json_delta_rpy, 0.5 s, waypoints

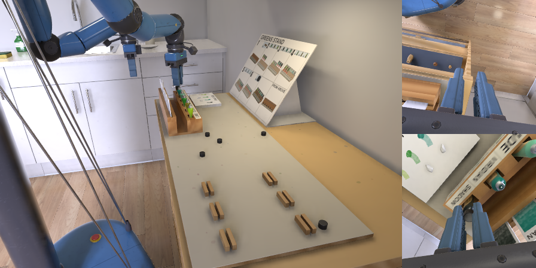R 535 110 103, 0 0 -100, -86 -52 0, 15. L 404 265 134, 0 -1 -100, 37 93 -1, 19. Base. Camera -3 -861 387, 50 75 -43, 83 -56 -3

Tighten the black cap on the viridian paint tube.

{"right": {"position": {"x": -2.3, "y": 0.5, "z": -0.5}, "rotation": {"roll": -0.1, "pitch": 0.0, "yaw": -67.5}, "grip": 0.00}, "left": {"position": {"x": 0.0, "y": 0.0, "z": -0.3}}, "base": {"forward": -0.1, "left": 0.0, "turn_left": 0.0}}
